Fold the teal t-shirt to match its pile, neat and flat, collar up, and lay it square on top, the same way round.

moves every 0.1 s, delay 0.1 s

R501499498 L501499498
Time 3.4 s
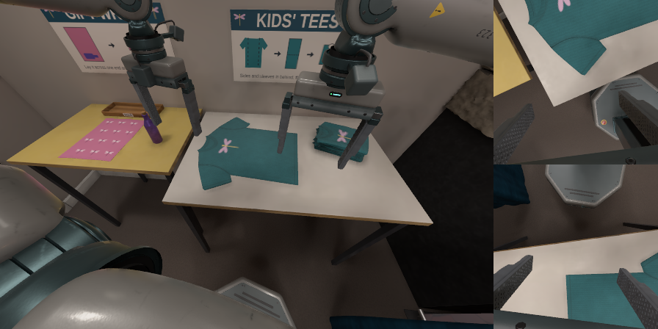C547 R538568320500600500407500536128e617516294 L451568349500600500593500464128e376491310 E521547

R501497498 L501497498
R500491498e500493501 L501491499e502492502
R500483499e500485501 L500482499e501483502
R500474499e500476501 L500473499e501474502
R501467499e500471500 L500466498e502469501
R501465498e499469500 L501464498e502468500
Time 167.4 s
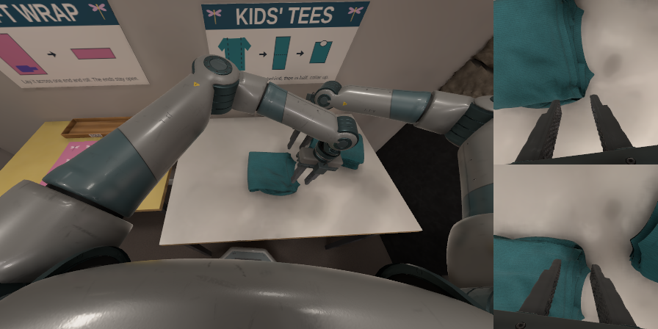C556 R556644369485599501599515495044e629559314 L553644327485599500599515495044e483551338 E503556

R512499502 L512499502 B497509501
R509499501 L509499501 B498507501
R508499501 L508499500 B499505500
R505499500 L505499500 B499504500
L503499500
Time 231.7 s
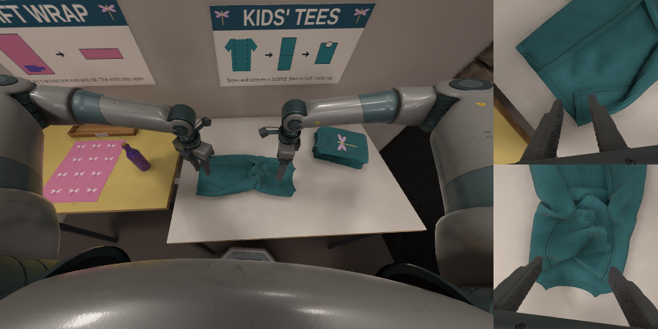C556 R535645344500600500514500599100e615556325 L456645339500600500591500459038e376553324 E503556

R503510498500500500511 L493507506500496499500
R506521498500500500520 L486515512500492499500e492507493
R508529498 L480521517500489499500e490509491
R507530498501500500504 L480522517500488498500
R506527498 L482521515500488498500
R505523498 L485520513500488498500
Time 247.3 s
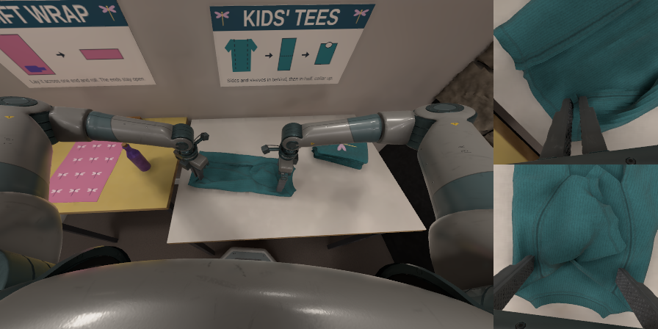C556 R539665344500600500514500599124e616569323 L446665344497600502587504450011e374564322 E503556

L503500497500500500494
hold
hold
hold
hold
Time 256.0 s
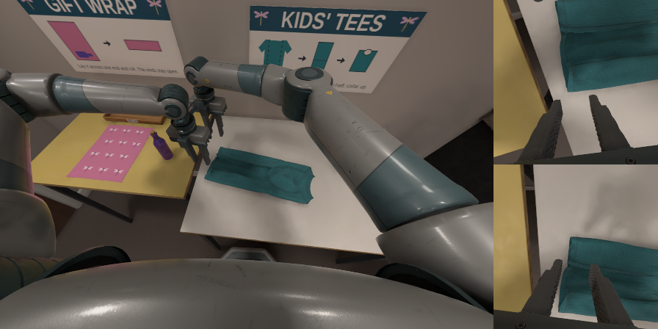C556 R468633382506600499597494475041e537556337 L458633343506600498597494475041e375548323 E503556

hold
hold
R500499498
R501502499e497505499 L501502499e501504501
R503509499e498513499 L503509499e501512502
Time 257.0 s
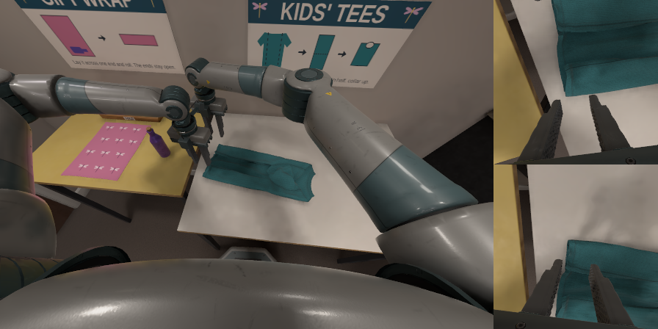C556 R467635382505600499597495475041e536557337 L457635343505600498597494475041e374549323 E503556

R501516498e498522499 L501516499e500521501
hold
hold
hold
hold
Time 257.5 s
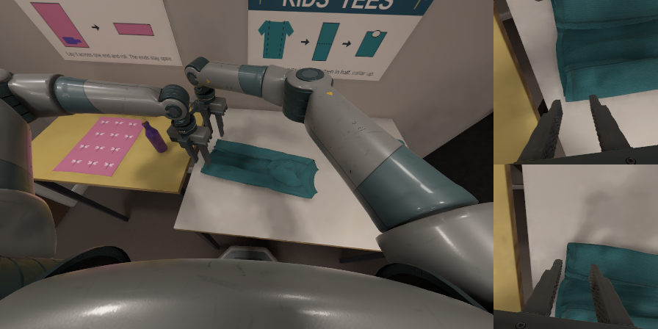C556 R468634382505600499597495475041e536557337 L457634343505600498597494475041e374548322 E503556

R501499499
hold
R500503500 L500503500
R498515502500500499500 L497515501500500499500
R496526505499500498500 L494526503500500498500
R496532506499500497500 L492532503500501497500
R497531505499501497500 L493531503
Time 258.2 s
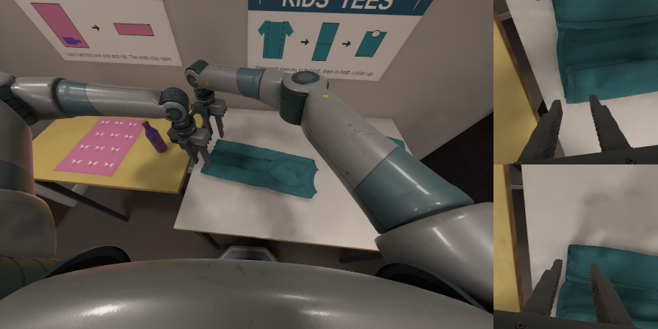C556 R467637383506600498597494475041e533559336 L456637344506600498597494475041e373551322 E503556

R499525502 L496526501500501498500
R501521500 L499521500500500499500
R502516500501500499500 L501517499
R501514498 L501514499500500499500
R500510498 L501510499
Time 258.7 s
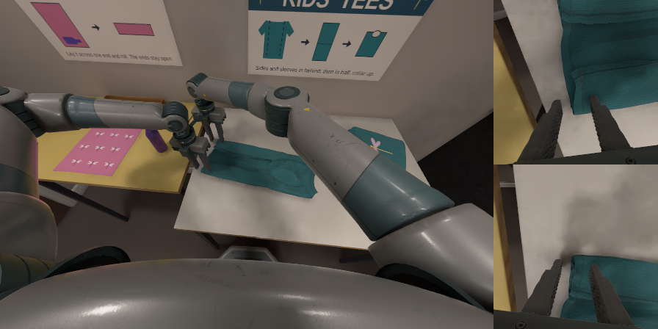C556 R466648384509600497596491474041e525565332 L455648345509600498596491474041e372557320 E503556

R501507498500500499500 L501507499
L501503499
R502501498500500499497 L501501499500500500497
R503501498 L502501499
R503501498499500499496 L503501499499500499496
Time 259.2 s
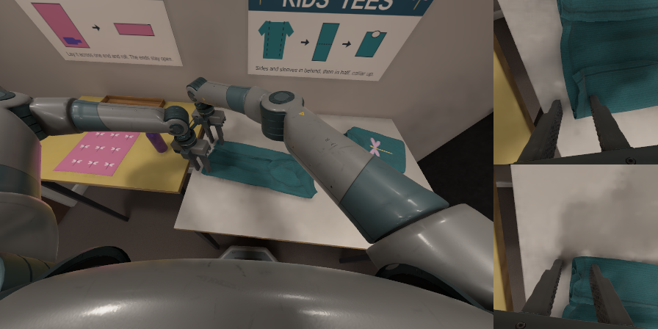C556 R466651384510599497596490474038e523567332 L455651345510600498596490474038e372559320 E503556

R504501498499500498500 L504501498499500498500
R505501498499500498496 L504501498499500497496e499501499
R505501497500500497500 L505501498e498500499
R506501497500500498496 L505501498499500497496e499501499
R506501497499500498500 Le499502499
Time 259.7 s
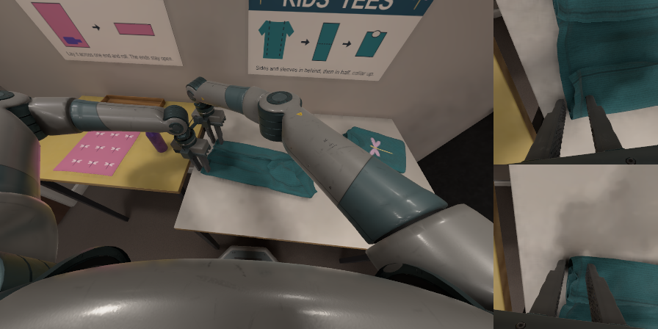C556 R466651384512599497596488474031e522567331 L455651345511599497596488474031e372559320 E503556

R506501497499500499496 L505501498500500498495
R506501497 L506501497500500499500
R506501497500500499495 L506501497500500500495
R507500497
R506500498500500499497 L505500498500500499496
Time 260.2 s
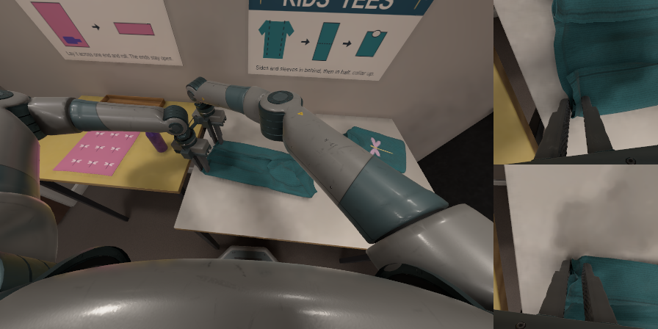C556 R468651384513599496596487474019e523567331 L456651345513599497596487474019e372559320 E503556

R506500498 L504500498
R504500498500500500496 L503500498500500500496
R504499497 L503500498
R504500498 L503500498
hold
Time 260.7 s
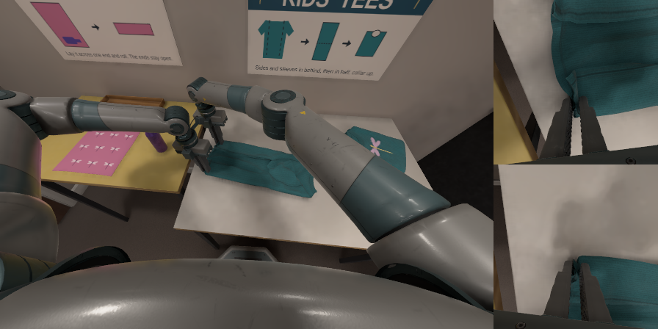C556 R469651384514599496596486474012e524566332 L458651344513599497596486474011e372559320 E503556

hold
hold
R503499498500500500494 L503500498500500500488
R505499497500500500494 L505499498
hold
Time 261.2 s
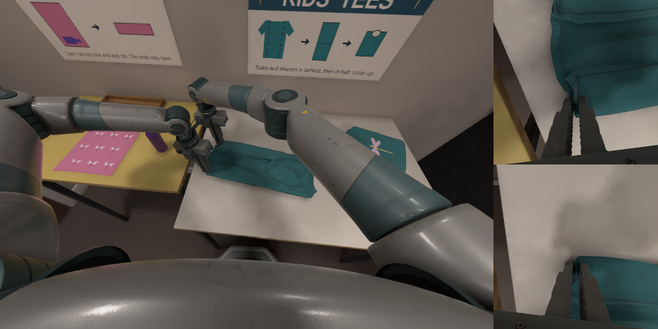C556 R470650383514599496596486474005e525566332 L458651344513599497596486474004e373559321 E503556

hold
hold
hold
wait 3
R503494498500500501500 L502495498500500501500
R505489498 L504489498
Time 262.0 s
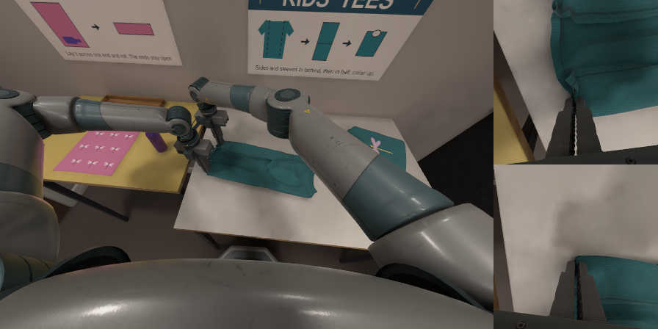C556 R470650383513599496596486474005e527566333 L459650344513599497596486474004e373559321 E503556

R508483497501500502500 L507483497500500502500
R510480496501500502500 L510480497501500502500
R512478495501500503500 L512478496501500503500
R514476495 L513477495
R516474495500500503500 L516475495500500503500
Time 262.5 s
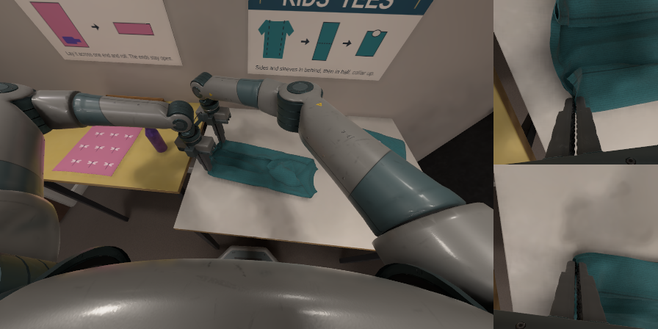C556 R473645382511599497596488474004e534563336 L462645343511599497596489474004e375556323 E503556

R518473494500500503500 L519473494500500503500e519483515
R523470493 L523471493
R527468492501500503500 L526468492501500503500
R530467491 L529467491
R531466490500500503500 L531466491501500503500
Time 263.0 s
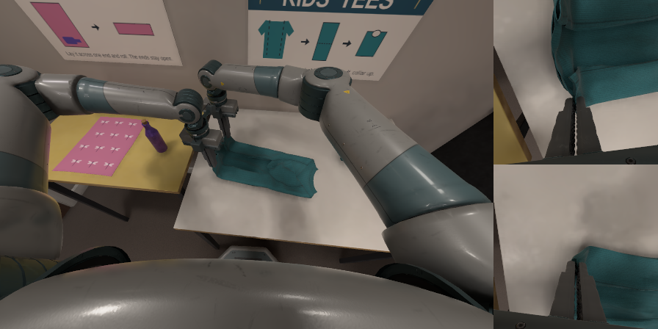C556 R480634380508600498596492474004e549556339 L469634341508600498596492474004e382550329 E503556

R532466490500500503500 L532467490
R533466490 L533467491501500503500
R533467490500500502500 L533467490
R533467490500500502500 L533467490e535476514
R533466490 L533466490500501502500
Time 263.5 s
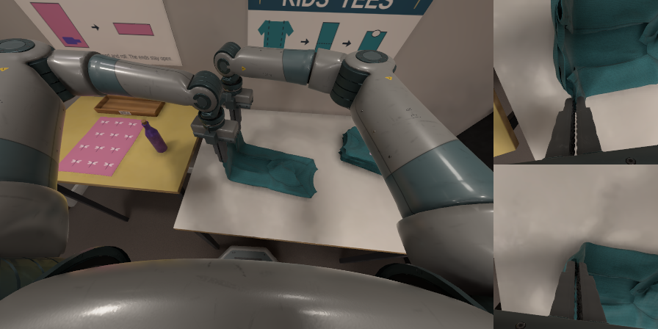C556 R493621377504600499597496474004e567548340 L481621338504600499597496474004e395542336 E503556

R534466490500500502500 L533466490500501502500
R534467490 L534467490500500502500
R535469490500500502500 L535469490501500502500
R534473490 L534474490
R533479490500500501500 L534479490
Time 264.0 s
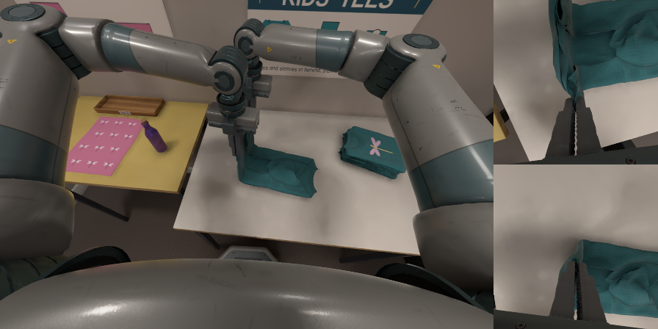C556 R506608373501600500597499474004e582541338 L494608334501600499597498474004e410531340 E503556

R532485490 L532485490500500501500
R531489490 L531489490
R531492491 L530493490
R530495491 L530495491
R529500491500500501500 L529500491
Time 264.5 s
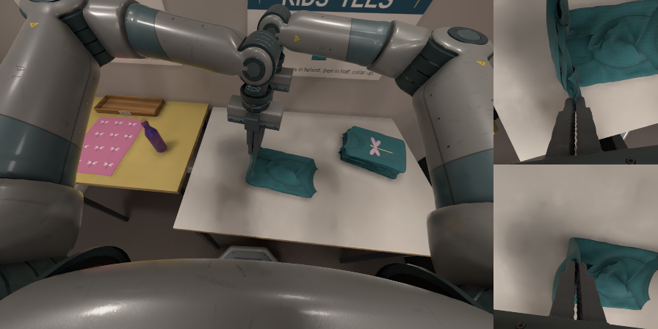C556 R519601370500600500597500474004e596538334 L507602331500600500597500474004e424526343 E503556

R528505491 L528505492501500501500
R527512491 L527512492
R526518491500500501500 L526518492501500502500
R526524492500500502500 L526524492
R526528492e527516487 L525528492e535515502
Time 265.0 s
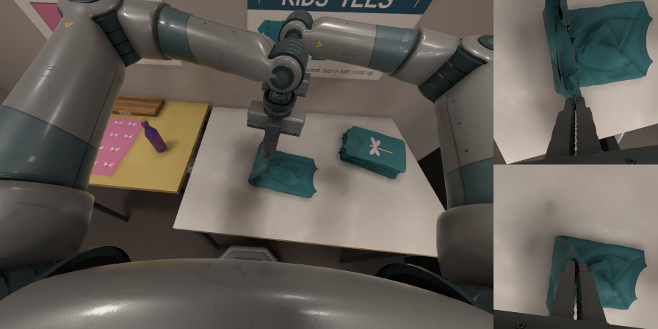C556 R530604367499600500597501474004e607540329 L519604328498600500597502474004e437527345 E503556

R525531492500500502500 L525531492501500501500
R524531492 L525532492501500501500
R524531492501500502500 L524532492501500501500
R525531492 L524531492501500502500
R525529492501500502500 L524529492
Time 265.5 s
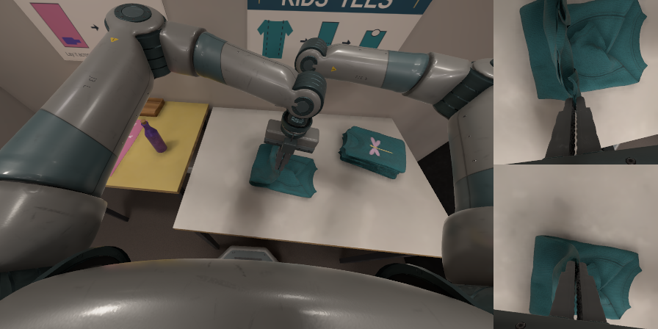C556 R540617364496600500597504474004e618547324 L529617325496600501597504474004e451534345 E503556

R525528492501500502500 L525528492501500502500
R525527492501500502500 L526527492501500502500
R526527492501500502500 L526527492
R526527492501500502500 L526527491501500502500
R526527491500500502500 L526527492501500502500
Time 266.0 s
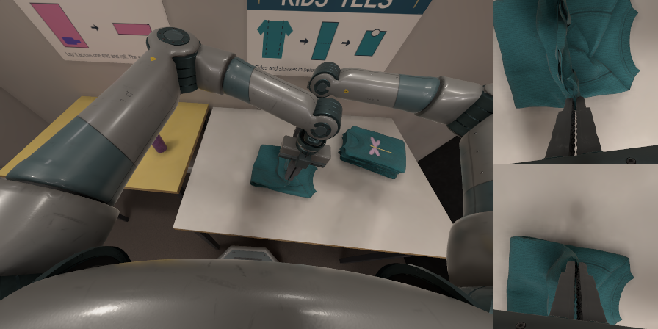C556 R551629361493600502596507474004e628555316 L539629322493600502596507474004e465542344 E503556

R524526492501500502500 L524527492501500502500
R523525492500500502500 L523525493501500502500
R520522494501500503500 L520522493501500502500
R517520494 L518519494
R515517495501500502500 L515517495501500502500
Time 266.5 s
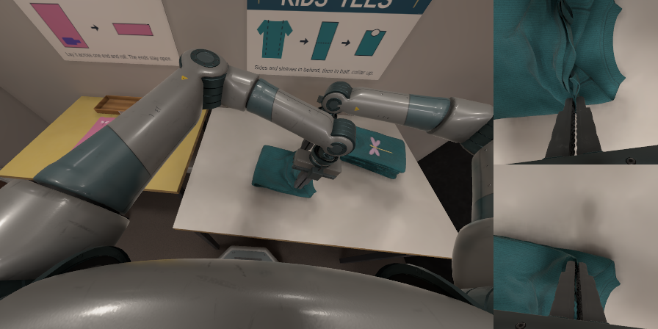C556 R560639358490599502596510474004e636561308 L549640319489599502596511474004e477550340 E503556

R513514495501500502500 L513515496
R511512496e509503490 L510513496e518507491
R509511496501500502500 L509511496501500501500e515505493
R507509497 L507509497501500502500
R506507497 L506507498
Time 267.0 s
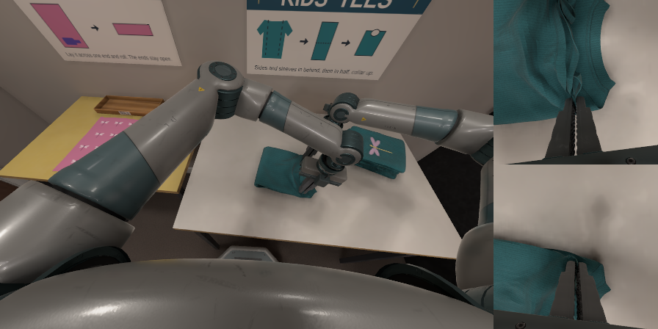C556 R566646357487599503596514475004e640563303 L555646318487599503596513475004e485554337 E503556

R504504498500500501500 L503505498
hold
hold
hold
hold
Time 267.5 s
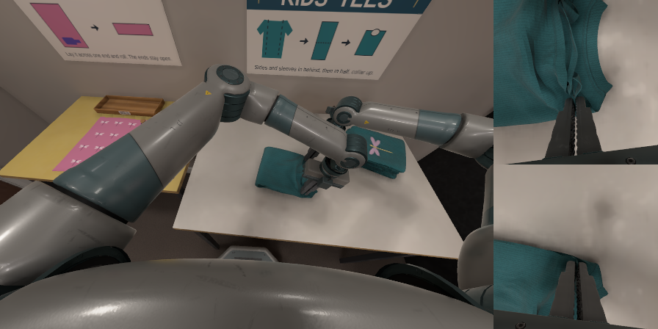C556 R568648357485599504596515475005e642564301 L556648318485599504596515475004e488555336 E503556

hold
R498500499
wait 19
L500500499
R501501498499500496500 L502501499499500496500
R503502497498500493519 L504502498498500493520
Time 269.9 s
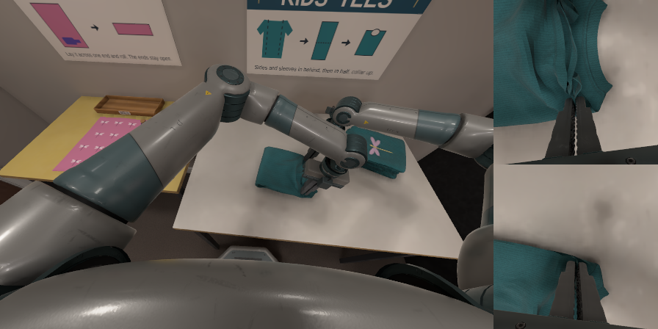C556 R568648357485599504596515475005e641564301 L556648318485599504596515475004e488555335 E503556

R507501497498500491500 L507501497498500491500
R510500497498500492522 L510501496498500491529
R513499496499500494500 L513499495
R514500494499500496509 L514500494499500496509
R512500495 L512499495
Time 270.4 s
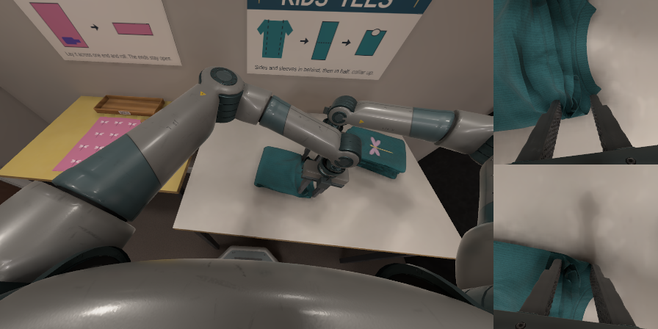C556 R571648356495600501597505474044e640563303 L560649317495600502597505474044e485557337 E503556

R509500496 L509500497
R505502498501500502500 L505502498500500502500
R502504498502500505500 L502504499501500505500
R500504499502500507500 L500505499502500507500
R500504499502500507500 L500504499502500507500
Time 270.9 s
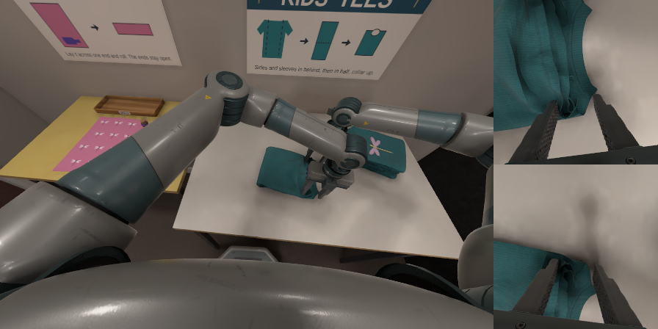C556 R574649355494600502596506474053e642563301 L563649316494600501597506474053e489558335 E503556

hold
hold
hold
hold
hold
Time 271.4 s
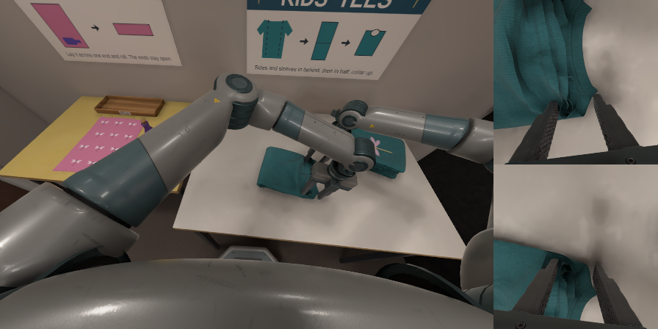C556 R574650355488599503596513475053e644564298 L564650316488599503596512475053e493558333 E503556

hold
hold
hold
hold
hold
hold
hold
hold
hold
hold
hold
hold
hold
R500501499500500500500
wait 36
R499502500500500501496 L498502500501500502496
R498502500501500502492 L497502500501500503492e506508496
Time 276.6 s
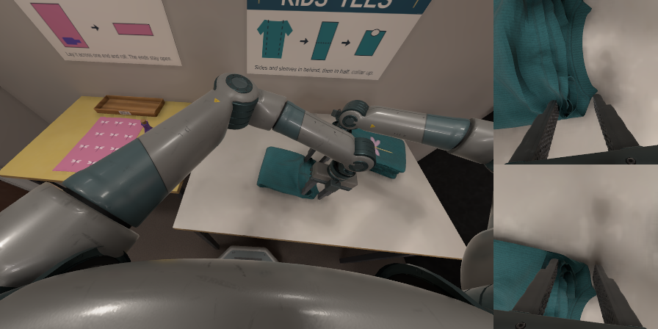C556 R574650355487599503596513474053e645564297 L564650316488599503596512475053e493558333 E503556

R497502500501500503500 L496502500501500504500
R497502500501500503496 L496502500501500503496
R496502500 L495503500501500503500
R495502500500500502496 L495503500501500502496
R494503500501500503500 L494503501500500503500
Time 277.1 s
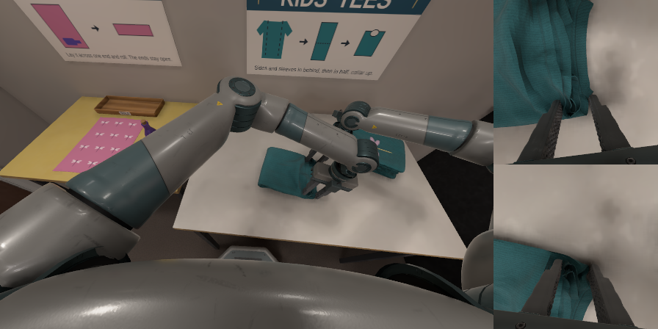C556 R574650355484599504595516475042e645565296 L563650316484599504595516475042e494559332 E503556

R494502500501500503496 L494503501500500503496e501510498
R494502500501500503500 L493503501
R494502500500500502496 L494502501501500502495
R494502501 L493502501
R494502501500500501495 L494502501500500501496
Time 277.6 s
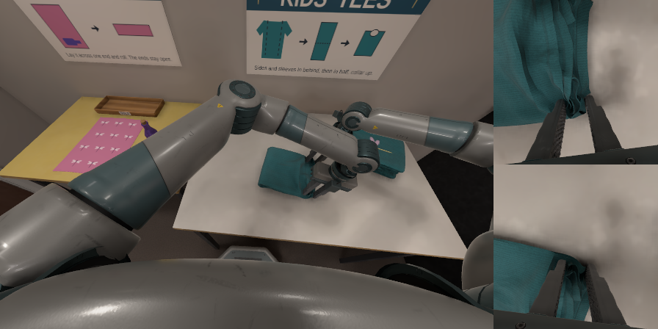C556 R573650355481598505595519474032e646565296 L562650316482598505595519475030e494561332 E503556

R494502501
R495501500500500500496 L495501501500500500497
R496501500 L495501500
R496501500500500500496 L495501500500500500495
R496501500 L495501500
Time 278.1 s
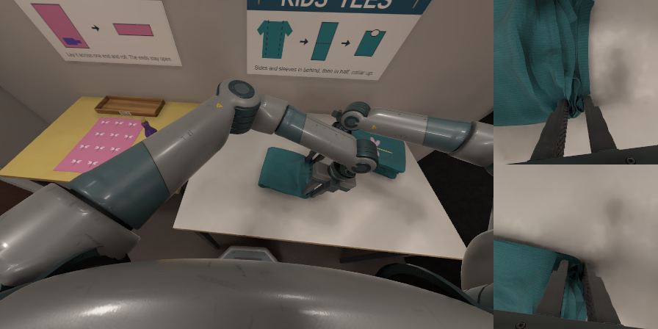C556 R571650356481598505595520474023e645565296 L561650317481598505595520475024e494561332 E503556

R496501500500500500495 L496501500500500500496
R496501500 L496501501
R496501500 L496501501
hold
hold
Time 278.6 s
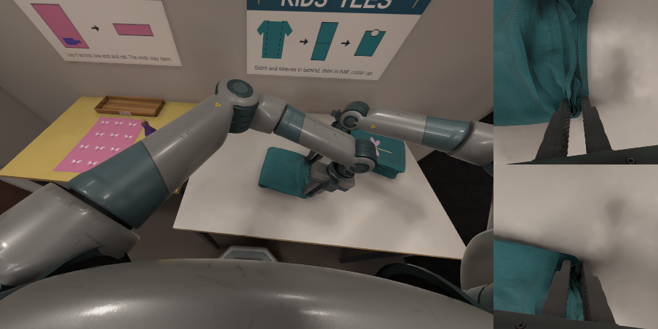C556 R570650356480598505594520474016e645566297 L560650317481598505595520475017e493560333 E503556

L497501500
hold
hold
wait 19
R497500500501500499492 L497500500500500500491
R496500500501500499492 L496500500500500500491
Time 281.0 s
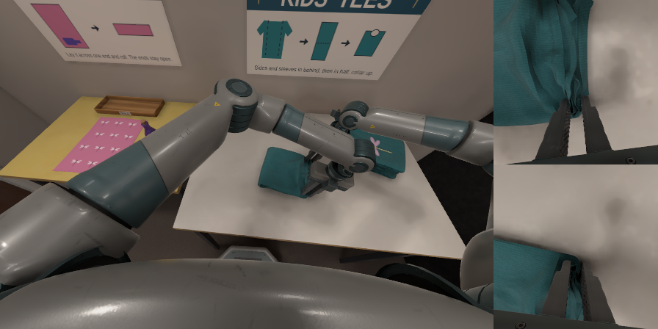C556 R570650356480598505594520474016e645566297 L559650317481598505595520475017e493560333 E503556

R496500500500500499495 L496500500500500500493
R498501500500500500495 L497502500500500500495
hold
hold
hold
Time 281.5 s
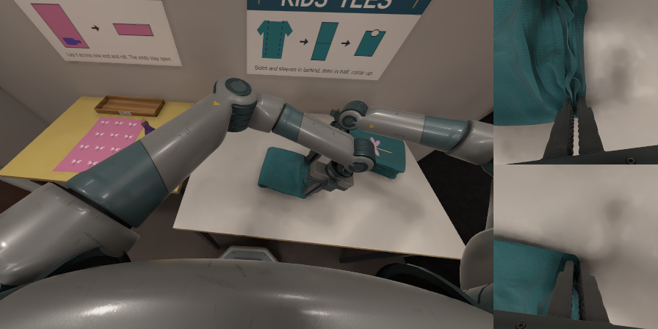C556 R569650356480598505595520474008e644566297 L559649317481598505595520475007e492560333 E503556

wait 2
R497496500500500498500 L497496500499500498500
R496489500499500496500 L495490500499500497500
R494483501499500495500 L494484501499500496500
R493478501499500495500 L493480500499500495500
R492475501499500495500e492485513 L492476501499500495500
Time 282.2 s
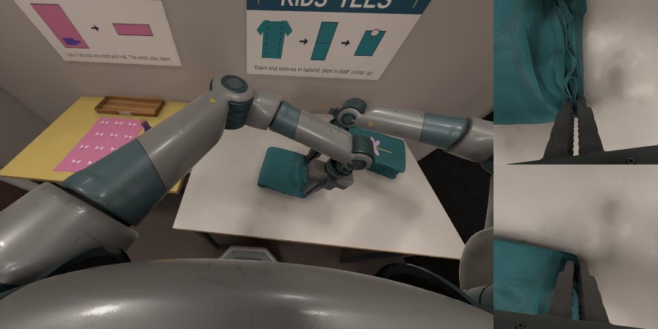C556 R569647356483598504595518474008e643564299 L558647317483598505595518474006e490559334 E503556

R492473500499500495500 L492473500499500495500
R492470501499500495500 L491470501499500496500
R491468501499500496500 L491468501498500496500
R490464502499500496500 L490464502498500496500
R490461502499500496500e493490510 L490461502499500496500e481477508
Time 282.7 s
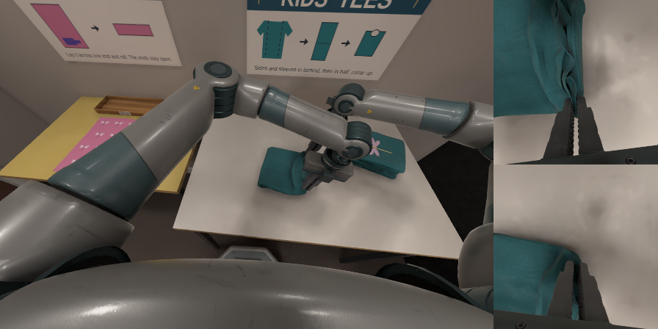C556 R566637357489599503596511474008e640558304 L555637318489599503596511474006e482553338 E503556

R489459502499500496500e489478514 L489459501499500497500
R489458501498499496500 L489458501499500497500
R490458501498499496500 L490459501499500497500
R491459501499500496500 L491460501499500496500
R493461502499500497500 L493461502
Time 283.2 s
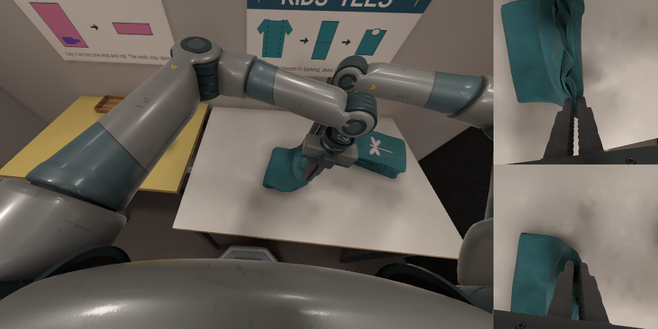C556 R562620358494600501596506474008e636549309 L551620319494600502596506474006e474543341 E503556

R495463503499500497500 L494463502499500498500
R496464504 L495464504499500499500
R497465505500500498500 L496465505499500498500
R498466506 L497466506e492480500
R498467507500500498500 L497468508
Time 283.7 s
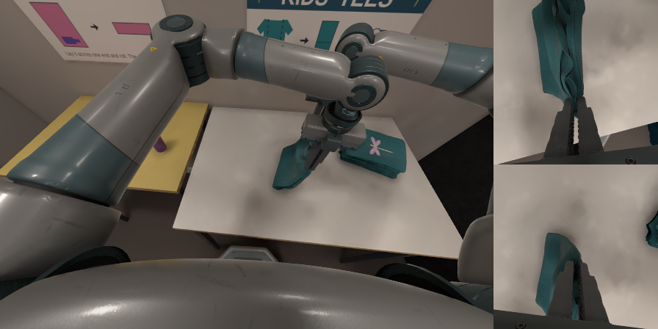C556 R560605359498600500597502474008e632541312 L549605320498600500596502474006e469535342 E503556

R498470508 L499470508500500499500
R499473509 L501473508
R500475510500499499500 L502476509500499499500
R500477511500498499500 L503477510500498499500
R500478513500497499500 L504479512500497499500
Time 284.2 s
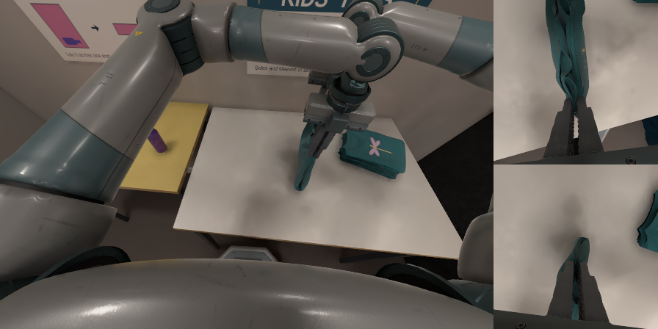C556 R560595363499600500597501474008e629536314 L550595324499600500597501474006e467529342 E503556

R500479515500497499500 L504479513500496500500
R501480517500497500500 L506481515500496500500
R502481519500497500500 L507481517500496500500
R503482521501496500500 L508482520
R503483523501496500500 L508483522500497500500
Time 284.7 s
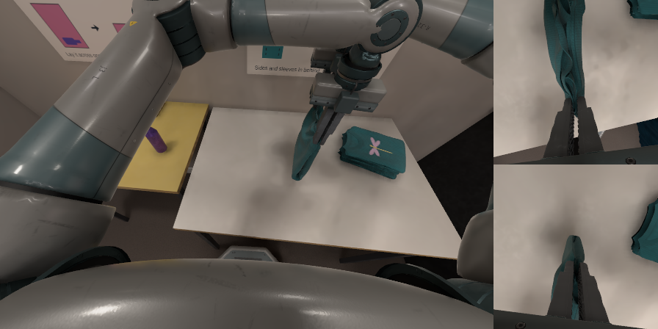C556 R561587369500600499598500478008e626532316 L552587330500600500598500479006e468525340 E503556

R504484525501496499500 L509484524500497500500
R504485526 L509485525501496500500
R505487528500497499500 L511487527501496499500
R506488529500497500500 L512488528501496499500
R506490530501496500500 L512490530
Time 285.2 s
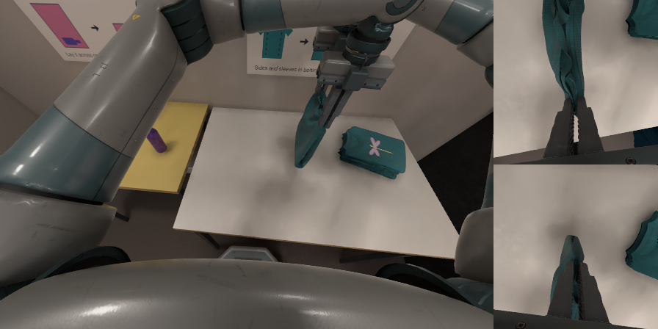C556 R563581380500600500599500483008e621529319 L556581340499600500599501483006e472523339 E503556

R506492530501496500500 L512492529501497500500
R504494522 L508495521
L504497511
hold
hold
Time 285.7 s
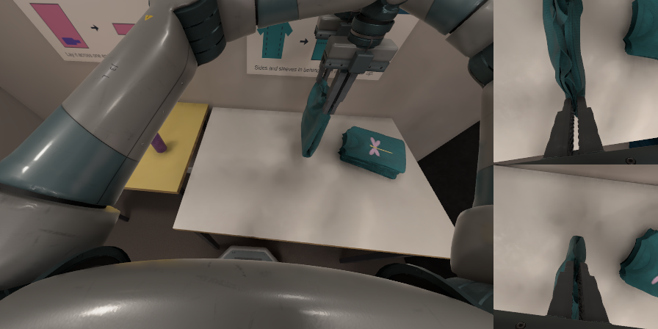C556 R565578390500600499599500487008e615528323 L560578350499600500599501487006e477522336 E503556

hold
hold
hold
hold
L498499499
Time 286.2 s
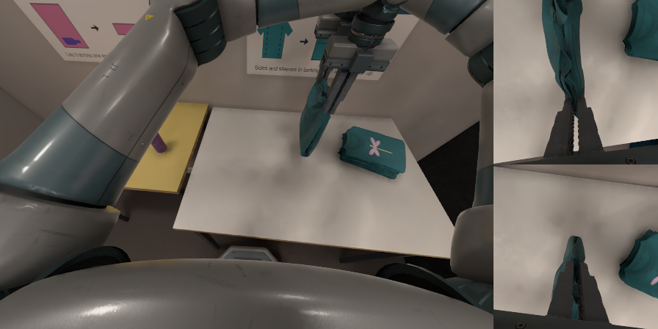C556 R565578390500600500599500487008e615528323 L561578350499600500599501487006e477522337 E503556

hold
hold
hold
hold
hold
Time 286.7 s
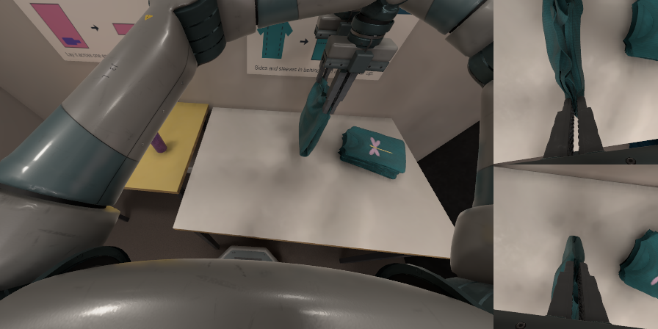C556 R565578390500600500599500487008e615528323 L560578350500600500599501487006e477522337 E503556

B501498499
B504492493
B508480483
B514467472
B518455463
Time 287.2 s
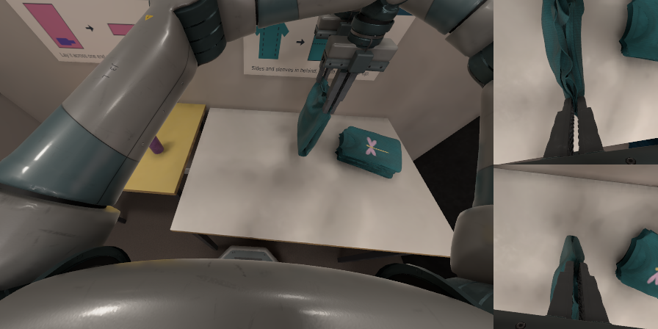C556 R566577391501600500599499487008e617528323 L561578351500600501599500487006e480522337 E503556

B522447455
B523441450
B524439449
L498497497 B524440450
B522444453
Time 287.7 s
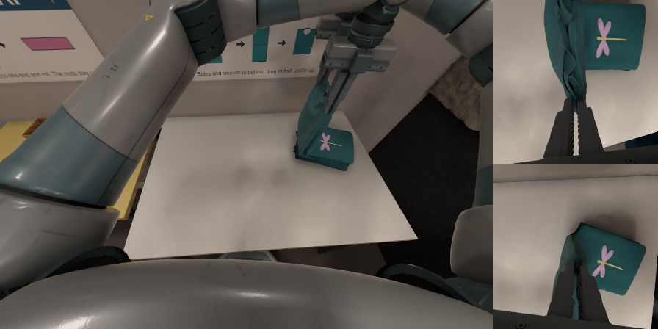C556 R566578390500600500599500487008e615528322 L561578350499600500599501487006e477522336 E503556

B519451458
B516461466
L496498498500500499500 B512473476
B506486487
hold
